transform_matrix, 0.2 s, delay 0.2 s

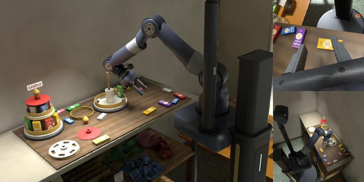R 424 150 134, -58 -47 -67, -58 81 -7, 50. Base. Camera -925 1080 890, 76 -50 -42, -57 -82 -6
matrix: -0.573 -0.581 -0.578 0.424 -0.349 0.811 -0.469 0.150 0.742 -0.067 -0.667 0.134; gripper: 0.050
base: 0.000 0.000 0.000

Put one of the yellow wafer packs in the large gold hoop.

matrix: -0.234 -0.953 -0.194 0.389 -0.554 0.295 -0.779 0.163 0.799 -0.075 -0.597 0.096
